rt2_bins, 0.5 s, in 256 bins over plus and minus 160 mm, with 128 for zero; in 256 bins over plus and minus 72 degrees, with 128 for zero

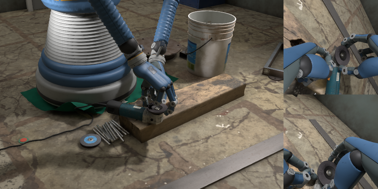R 649 8 185, 0 -1 -100, 93 38 0, 92, tips 25 13 198, 41 131 200, 10 131 200, -18 69 90. L 531 15 175, 14 -95 -27, -67 -29 69, 0, tips 55 -124 151, 50 -176 194, 10 -65 103, -18 -60 95. Camera 1627 -858 976, -68 54 -49, 61 79 1

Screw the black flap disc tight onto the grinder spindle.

0 128 128 128 128 128 124 127 128 128 128 128 128 128 128 128 128 128 128 128 128 130 128 128 128 126 255 128 128 128 129 128 127 128 128 128 128 128 128
